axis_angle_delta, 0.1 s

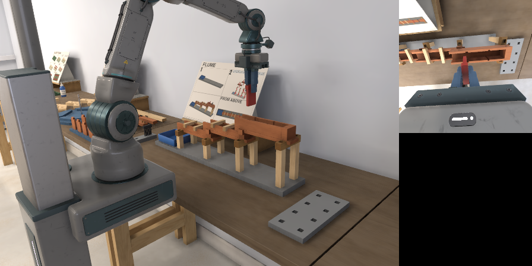R 535 -102 325, -1 0 -100, 0 -100 0, 13. Base. Camera -329 -837 548, 61 73 -32, 75 -66 -5

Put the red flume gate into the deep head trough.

position: 0.1 -0.6 -2.7; rotation: 0.01 -1.00 0.01 0.6; gripper: 0.6
base: 0.0 0.0 0.0
